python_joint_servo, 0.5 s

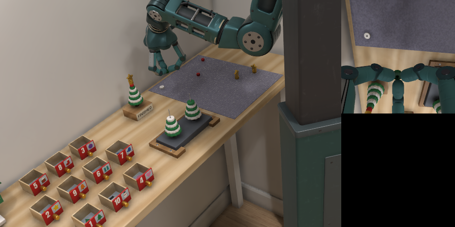R joints -56 13 100 -25 -80 -142, 354 323 958, 1 1 -100, -96 -27 -1, 10, tips 0 -15 136, 12 7 137, -10 6 137. Torso joints 813. Base. Camera -827 353 1592, 83 -1 -55, -13 -98 -17
arm.servo_j([-0.977, 0.221, 1.737, -0.441, -1.396, -2.483])
arm.gripper.move(0.010)
arm.move_thumb(0.000, -0.015, 0.136)
arm.move_index(0.012, 0.007, 0.137)
arm.move_middle(-0.010, 0.006, 0.137)
torso.move(0.813)
base.move(0.000, 0.000, 0.000)

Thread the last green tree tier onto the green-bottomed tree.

arm.servo_j([-1.286, 0.113, 1.954, -0.534, -1.593, -2.368])
arm.gripper.move(0.000)
arm.move_thumb(0.000, -0.013, 0.135)
arm.move_index(0.008, 0.004, 0.134)
arm.move_middle(-0.006, 0.003, 0.134)
